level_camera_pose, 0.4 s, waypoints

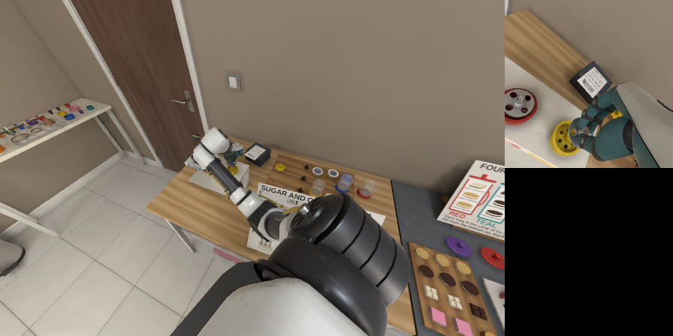R -99 548 558, 0 100 0, 37 0 93, 5, tips 15 36 125, 24 56 125, 7 57 126, -10 43 57, -22 42 52. Base. Head -49 47. Camera 757, 0 73 68, 100 0 0
R475637389500600500537500593005t500500500i500500500m500500500r500500500l500500500 B500500500 E500500

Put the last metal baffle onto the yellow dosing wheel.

R475642389500600500537500593000t500507498i499497499m499495498l501499500
